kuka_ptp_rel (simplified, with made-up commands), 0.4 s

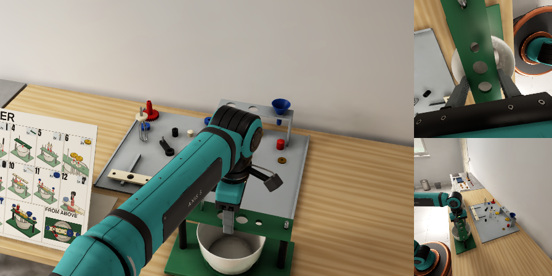R joints 11 -15 110 0 85 -106, 493 -83 1001, 0 -1 -100, -99 -10 0, 56. Base. Camera -219 -282 1801, 74 26 -62, 33 -94 0

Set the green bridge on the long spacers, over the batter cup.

PTP_REL {A1 0.22, A2 -0.32, A3 0.25, A4 0.00, A5 0.07, A6 -0.22}
GRIP(45.7)
